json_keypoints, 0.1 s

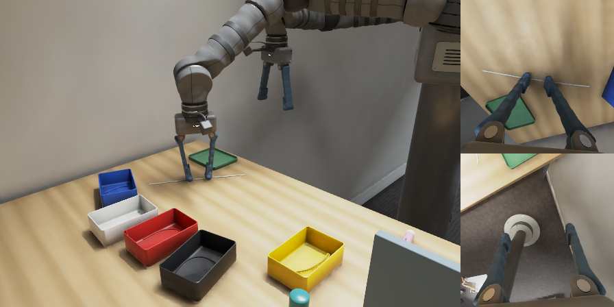R 472 135 944, 0 0 -100, 80 -60 0, 124. L 572 442 816, 0 0 -100, 81 58 0, 32. Camera 130 1172 1233, 40 -83 -39, -91 -42 -2
{"right": {"points": [471.7, 134.8, 1064.4, 414.2, 178.1, 944.3, 529.5, 91.7, 944.4]}, "left": {"points": [572.8, 441.7, 936.1, 593.5, 457.4, 816.1, 551.3, 427.0, 816.1]}}

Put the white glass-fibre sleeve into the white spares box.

{"right": {"points": [472.6, 135.5, 1063.8, 415.0, 178.7, 943.8, 530.3, 92.3, 943.8]}, "left": {"points": [572.1, 441.1, 924.1, 588.6, 454.0, 804.1, 554.7, 429.1, 804.1]}}
